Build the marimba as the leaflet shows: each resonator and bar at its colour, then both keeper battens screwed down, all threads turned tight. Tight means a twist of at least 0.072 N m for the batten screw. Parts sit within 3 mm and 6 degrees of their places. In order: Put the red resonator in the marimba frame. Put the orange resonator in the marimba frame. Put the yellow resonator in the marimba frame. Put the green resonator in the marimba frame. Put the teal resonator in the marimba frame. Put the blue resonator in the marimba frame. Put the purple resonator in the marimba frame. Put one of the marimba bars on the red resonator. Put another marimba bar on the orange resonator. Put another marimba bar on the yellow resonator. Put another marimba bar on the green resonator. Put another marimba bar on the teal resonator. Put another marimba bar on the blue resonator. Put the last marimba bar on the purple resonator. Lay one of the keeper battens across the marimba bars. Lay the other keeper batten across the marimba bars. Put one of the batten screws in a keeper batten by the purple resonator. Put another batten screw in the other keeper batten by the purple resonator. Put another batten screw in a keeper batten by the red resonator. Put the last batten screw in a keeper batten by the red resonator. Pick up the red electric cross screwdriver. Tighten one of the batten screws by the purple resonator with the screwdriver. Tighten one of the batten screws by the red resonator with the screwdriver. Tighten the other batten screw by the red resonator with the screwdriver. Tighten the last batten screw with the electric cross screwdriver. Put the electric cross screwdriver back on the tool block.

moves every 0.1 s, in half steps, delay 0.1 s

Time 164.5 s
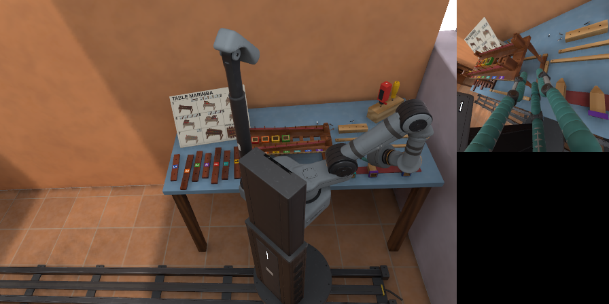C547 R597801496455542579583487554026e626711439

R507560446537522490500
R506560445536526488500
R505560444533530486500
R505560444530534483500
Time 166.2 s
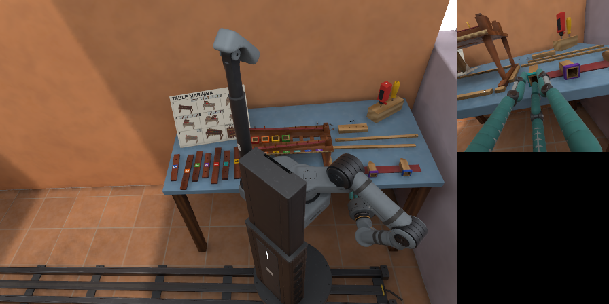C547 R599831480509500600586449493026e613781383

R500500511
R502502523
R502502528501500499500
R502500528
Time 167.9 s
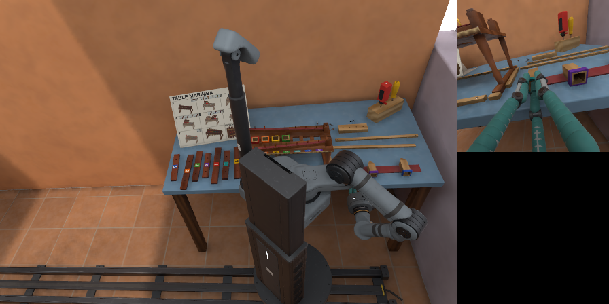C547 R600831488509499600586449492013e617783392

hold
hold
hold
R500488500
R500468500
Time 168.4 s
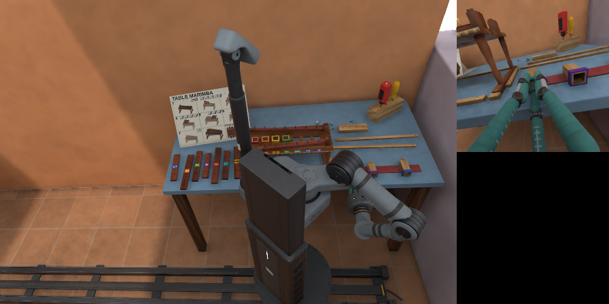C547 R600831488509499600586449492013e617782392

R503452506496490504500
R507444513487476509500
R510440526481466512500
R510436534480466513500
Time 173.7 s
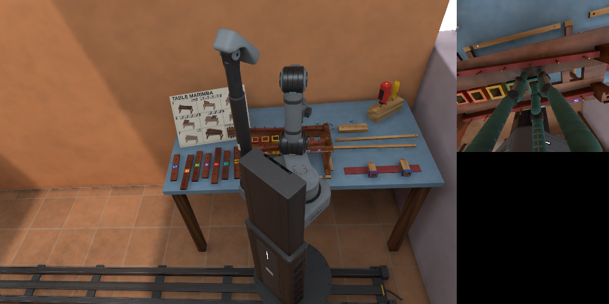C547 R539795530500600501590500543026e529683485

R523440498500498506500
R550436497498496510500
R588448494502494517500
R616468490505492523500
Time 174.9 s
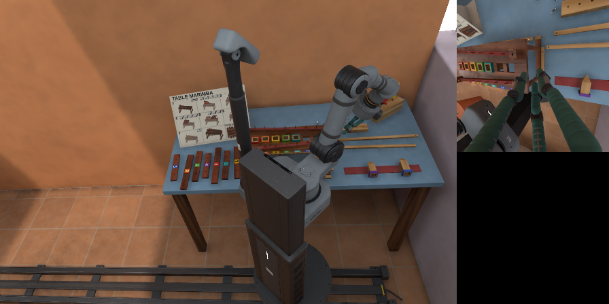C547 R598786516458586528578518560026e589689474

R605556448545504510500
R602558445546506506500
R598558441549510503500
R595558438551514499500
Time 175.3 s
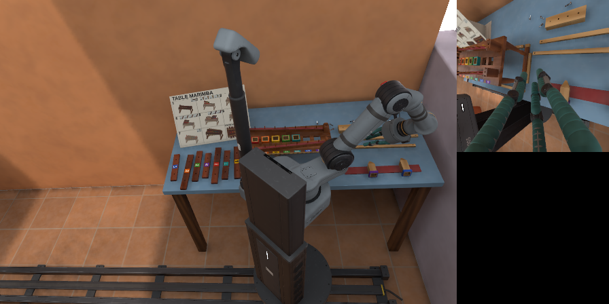C547 R620798504453569556578503562026e620705457

R591558437553518495500
R586558436553522492500
R579558438550526489500
R574556439546530487500
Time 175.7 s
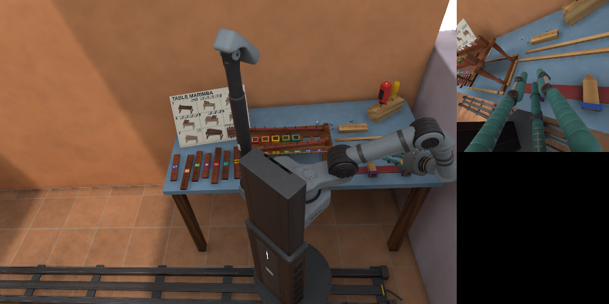C547 R639810490464542583585478547026e637732431

R568554441544532486500
R566552444542536483500
R558546448536536483500
R550540454530534485500
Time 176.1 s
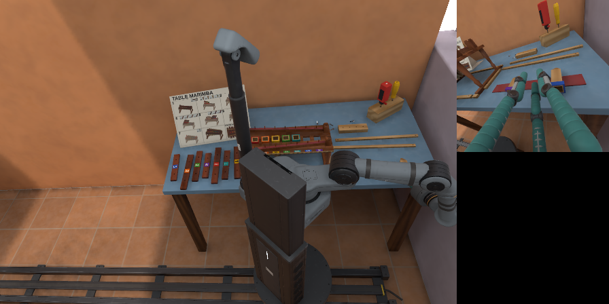C547 R654821476490515598589457516026e637760411

R536538477522528488500
R524536505514520492500
R512528524507510496500
R505518528
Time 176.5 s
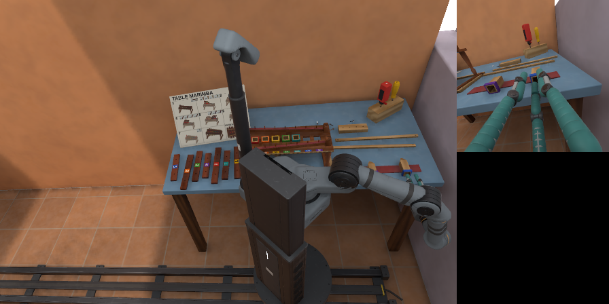C547 R661829472508499600586449493026e633776409

R502510520
R500504508
hold
hold
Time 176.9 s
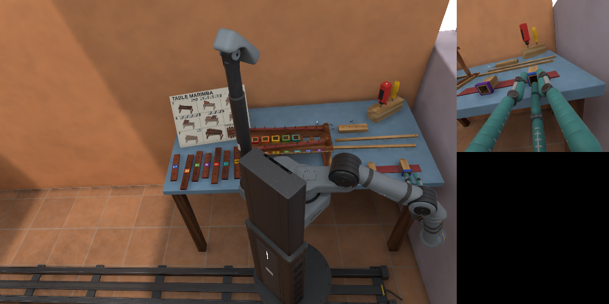C547 R661831475508499600586449492026e634777411

hold
R501500513
R502500523
R503500530
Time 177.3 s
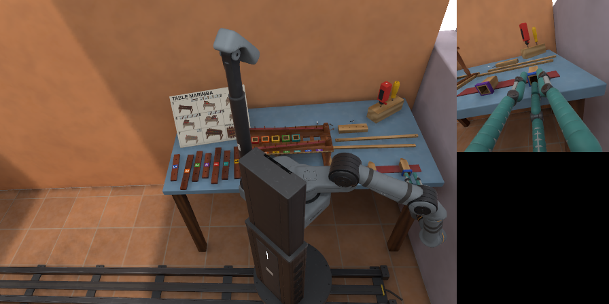C547 R661830477508500600586449493026e634777413

R502500528
R499500525
R502500520
hold
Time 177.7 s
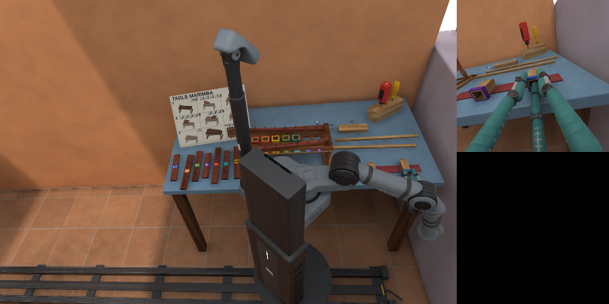C547 R662830483508500600586449493026e635776417

R500500503
hold
R500500500
R500500500500500500474
hold
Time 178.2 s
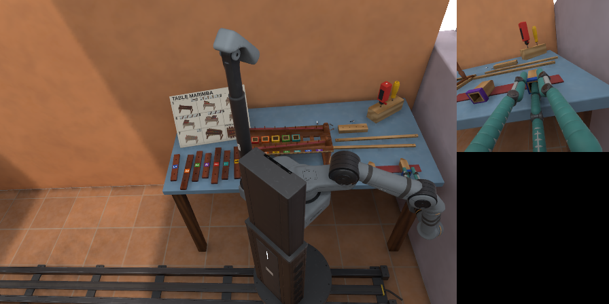C547 R662830483508500600586449493026e635776417

R500500500
hold
hold
hold
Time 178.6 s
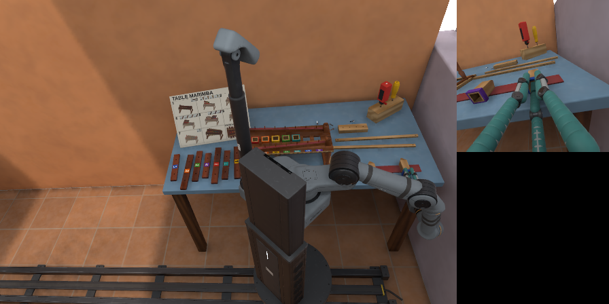C547 R662831483508500600586449493013e635776417

hold
hold
hold
hold
R500496500
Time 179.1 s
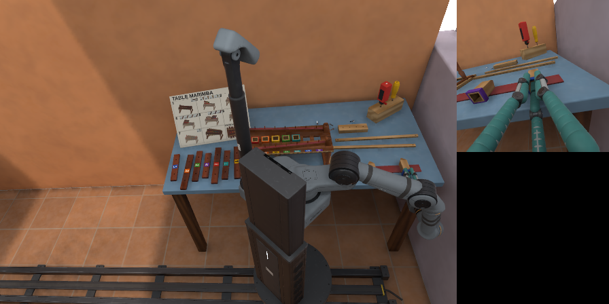C547 R662831483508500600586449493013e635776417

R499480501
R496460504497498500500
R484446518487484507500
R469438534478470512500
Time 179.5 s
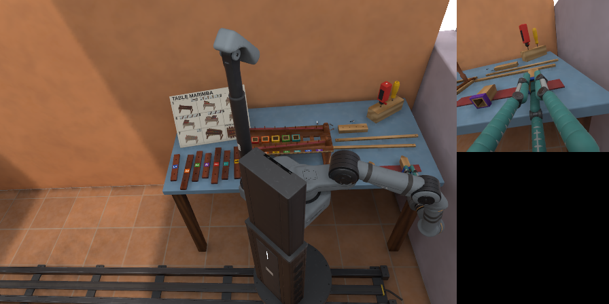C547 R661823485505504600587451498013e638765418

R457436545468464513500
R449434548463464513500
R442428549457464513500
R436426549456466511500
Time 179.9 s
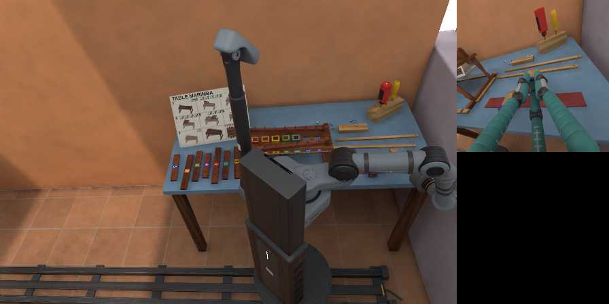C547 R651809495479530593588464531013e638735432

R432424550452470510500
R426422550450476508500
R420418552449480504500
R413418554448484500500
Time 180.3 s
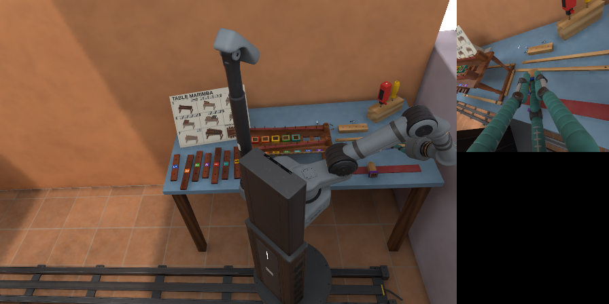C547 R635792506462559571582486555013e622707453

R411420551448490497500
R406422546449496493500
R404424541454498489500
R400426536458500484500
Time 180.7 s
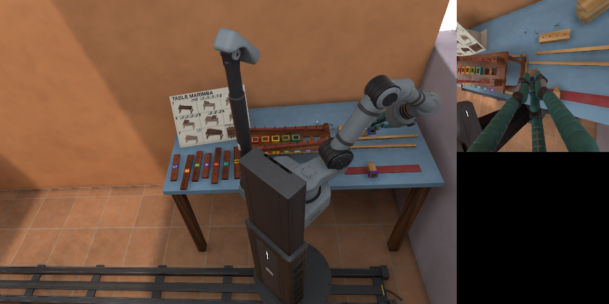C547 R616775517464583543580504560013e592689468

R396432535461504482500
R389440530464508479500
R382454529468510478500
R376470526471510478500
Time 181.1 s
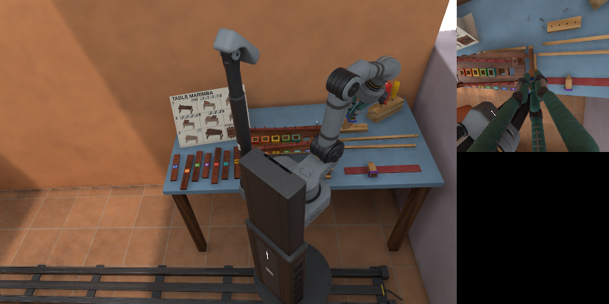C547 R592763524480596521584506553012e561683472

R373488523474510481500
R373504520479510484500
R379518514484510485500
R389526508485508487500
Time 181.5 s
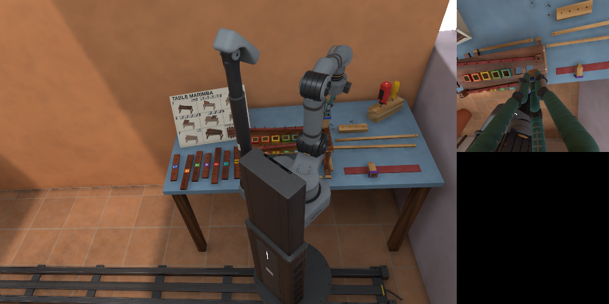C547 R566763529495600506589502546013e542683473

R412532503490506490500
R438538501495504494500
R469536499
R492530500500500500500
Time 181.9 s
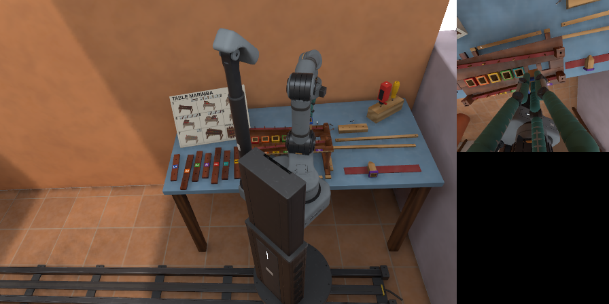C547 R551771529501600500590500543013e534683475

R501518501
hold
hold
hold
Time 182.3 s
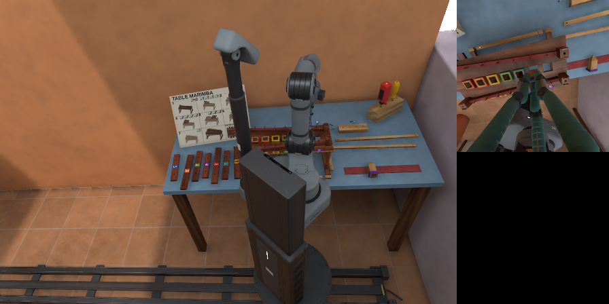C547 R552773529501600500590499543013e534683475

hold
R500518500
R500540500
R500562500
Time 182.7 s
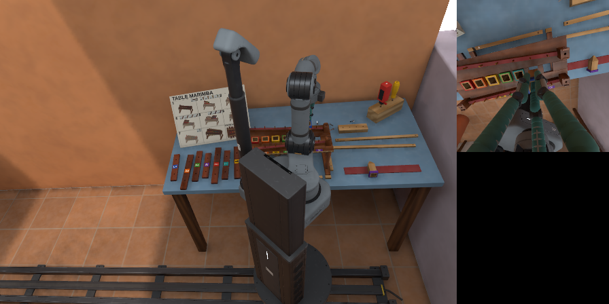C547 R552777529500600500590500543013e534683477

R500574500
R500570500
R500558500
R501544499
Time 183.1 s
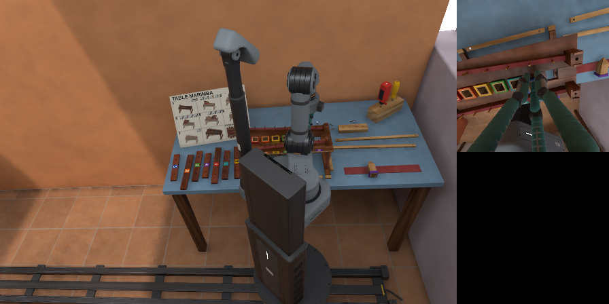C547 R552792530500600500590500543013e536683485

R501530499
R500514500
hold
hold
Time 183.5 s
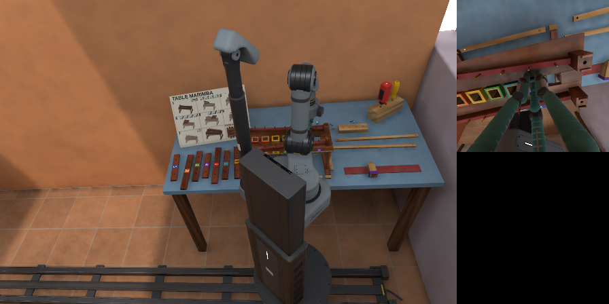C547 R552796529501600500590499543013e537683488

R500502500500500500513
hold
hold
hold
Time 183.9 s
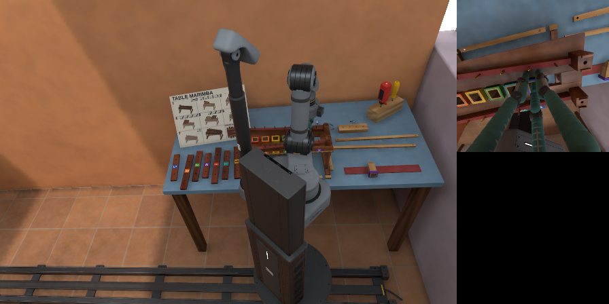C547 R552796530501600500590499543024e537683488

hold
hold
R499498499
R499480499
